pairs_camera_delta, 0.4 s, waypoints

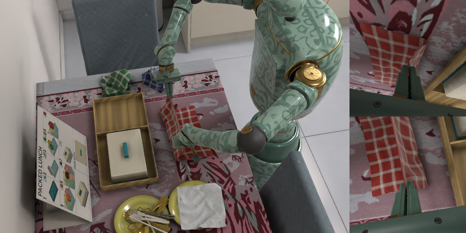R -23 -93 2002, 10 91 41, -97 17 -15, 2. L 39 117 1839, -8 23 97, -98 18 -12, 2. Base. Camera 1629, -1 -61 -79

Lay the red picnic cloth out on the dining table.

R: position x=+50 y=+18 z=+32 rotation rx=-0.1 ry=-1.0 rz=-0.7 grip=-2 | L: position x=+54 y=+19 z=+32 rotation rx=+2.0 ry=-0.3 rz=-0.6 grip=-2 | base forward=+0 left=+0 turn_left=+0.0
